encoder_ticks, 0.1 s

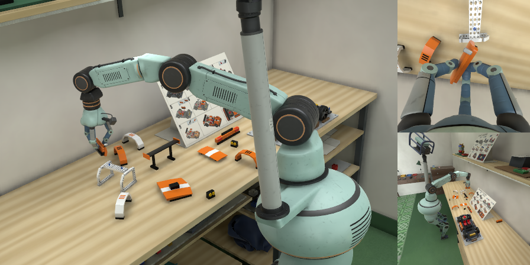R joints -20 60 37 -3 75 -50, 634 240 124, 0 0 -100, 33 94 0, 9, tips 0 -18 146, 7 8 143, -4 9 144. Torso joints 261. Base. Camera -697 1074 928, 63 -64 -45, -73 -68 -5
1815,2728,2474,2009,2897,1484,9,0,-18,146,7,8,143,-4,9,144,261,0,0,2048

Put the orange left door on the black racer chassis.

1821,2705,2508,2009,2886,1507,0,0,4,134,-9,-4,131,14,-9,128,261,0,0,2048
